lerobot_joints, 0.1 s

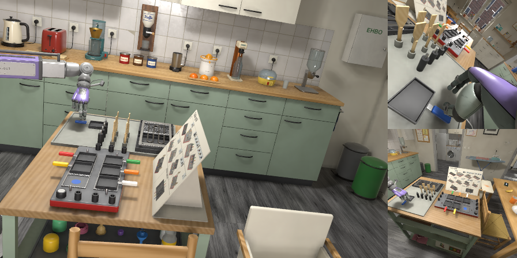R joints -4 91 83 -37 -100 103, 606 -71 930, 1 -1 -100, -20 -98 1, 29, tips 15 25 122, 24 69 123, 7 70 122, -9 31 78, -18 33 70. Torso joints 622. Base. Camera 460 -1836 1580, 36 87 -34, 93 -32 17
{"j1.pos": -4.3, "j2.pos": 90.8, "j3.pos": 83.5, "j4.pos": -36.6, "j5.pos": -99.9, "j6.pos": 102.7, "grip.pos": 31, "thumb_x.pos": 14.9, "thumb_y.pos": 25.3, "thumb_z.pos": 121.7, "index_x.pos": 24.0, "index_y.pos": 69.3, "index_z.pos": 123.1, "middle_x.pos": 6.7, "middle_y.pos": 69.6, "middle_z.pos": 122.5, "ring_x.pos": -8.8, "ring_y.pos": 31.1, "ring_z.pos": 78.4, "little_x.pos": -18.3, "little_y.pos": 32.6, "little_z.pos": 69.7, "t1.pos": 622.2, "forward.pos": 0.0, "left.pos": 0.0, "turn_left.pos": 0.0}

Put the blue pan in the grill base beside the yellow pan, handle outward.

{"j1.pos": -6.6, "j2.pos": 89.7, "j3.pos": 92.0, "j4.pos": -35.5, "j5.pos": -100.4, "j6.pos": 105.0, "grip.pos": 31, "thumb_x.pos": 15.0, "thumb_y.pos": 25.3, "thumb_z.pos": 121.6, "index_x.pos": 24.0, "index_y.pos": 69.2, "index_z.pos": 122.7, "middle_x.pos": 6.6, "middle_y.pos": 69.8, "middle_z.pos": 122.4, "ring_x.pos": -8.8, "ring_y.pos": 31.0, "ring_z.pos": 77.3, "little_x.pos": -18.2, "little_y.pos": 32.7, "little_z.pos": 70.2, "t1.pos": 622.1, "forward.pos": 0.0, "left.pos": 0.2, "turn_left.pos": 0.0}
